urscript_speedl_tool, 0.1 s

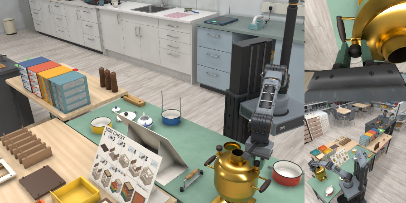R 379 812 1006, 1 100 0, -83 1 56, 27. Base. Camera 1816, -3 45 89, 100 6 0

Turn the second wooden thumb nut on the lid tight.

speedl(in_tool([0.000, 0.000, 0.000, 0.00, 0.01, 2.08]), a=5)
rq_move(210)
set_base([0.000, 0.000, 0.00])
